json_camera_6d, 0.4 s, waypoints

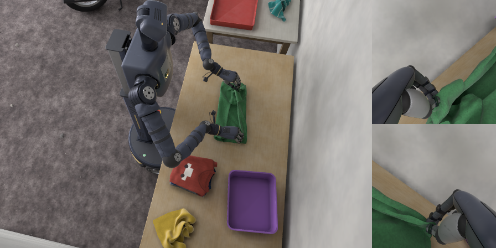R 312 73 1699, 63 44 64, 76 -16 -63, 0, tips 15 37 124, 21 49 125, 7 50 126, -13 47 121, -28 49 109. L 303 -218 1802, 51 61 61, -71 -10 69, 0, tips 15 -45 122, 17 -59 126, 4 -55 125, -13 -50 122, -27 -52 109. Base. Camera 2382, -2 -45 -89
{"right": {"position": [0.312, 0.073, 1.699], "rotation": [0.177, -0.881, 0.438, 0.760, -0.161, -0.630], "gripper": 0.000, "thumb": [0.015, 0.037, 0.124], "index": [0.021, 0.049, 0.125], "middle": [0.007, 0.050, 0.126], "ring": [-0.013, 0.047, 0.121], "little": [-0.028, 0.049, 0.109]}, "left": {"position": [0.303, -0.218, 1.802], "rotation": [-0.481, 0.788, -0.384, -0.714, -0.098, 0.693], "gripper": 0.000, "thumb": [0.015, -0.045, 0.122], "index": [0.017, -0.059, 0.126], "middle": [0.004, -0.055, 0.125], "ring": [-0.013, -0.050, 0.122], "little": [-0.027, -0.052, 0.109]}, "base": [0.000, 0.000, 0.000]}

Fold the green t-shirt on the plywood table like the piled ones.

{"right": {"position": [0.305, 0.076, 1.709], "rotation": [0.178, -0.881, 0.439, 0.711, -0.194, -0.676], "gripper": 0.000, "thumb": [0.020, 0.072, 0.106], "index": [0.019, 0.030, 0.116], "middle": [0.005, 0.039, 0.120], "ring": [-0.013, 0.047, 0.121], "little": [-0.028, 0.050, 0.109]}, "left": {"position": [0.285, -0.206, 1.832], "rotation": [-0.435, 0.811, -0.392, -0.683, -0.013, 0.730], "gripper": 0.000, "thumb": [0.019, -0.071, 0.108], "index": [0.019, -0.037, 0.117], "middle": [0.004, -0.047, 0.120], "ring": [-0.013, -0.050, 0.122], "little": [-0.027, -0.052, 0.109]}, "base": [0.000, 0.000, 0.000]}
